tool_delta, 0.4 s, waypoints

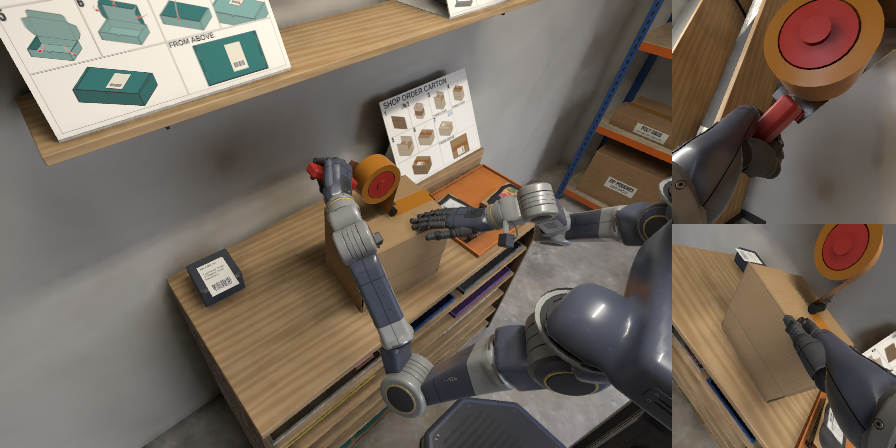R 284 728 655, -10 99 5, -88 -11 47, 32, tips 55 104 75, 27 145 95, 6 157 97, -17 147 95, -40 123 85. L -44 546 716, -66 33 68, -41 60 -69, 0, tips 16 -62 98, 21 -38 73, 6 -34 66, -9 -30 67, -20 -29 79. Base. Camera 932, 0 70 71, 100 0 0

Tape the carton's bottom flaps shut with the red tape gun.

R499499506504500501485t500500500i499496504m494495504r499496505 L464550517500500498500t505482473i499503495m502495500r500499497l501500499 B500500500
